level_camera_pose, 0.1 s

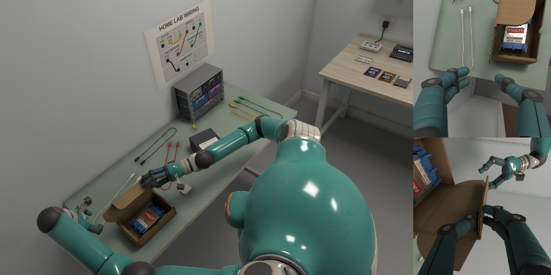R -313 902 699, -93 10 -36, -3 -98 -20, 0, tips 0 -8 145, 12 8 146, -12 6 147. L -484 922 565, 6 87 48, 80 25 -55, 45, tips 0 32 145, 12 -31 147, -12 -31 147. Base. Camera 1077, -7 70 71, 100 9 0
R422725425407510464497402480000t500500500i500500500m500500500 L379730391506587548580525445045t500500500i500500500m500500500 B500500500

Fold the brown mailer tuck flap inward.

R421729425406502466513410459000t500514493i500485494m500486494 L379730391506587548580525445046
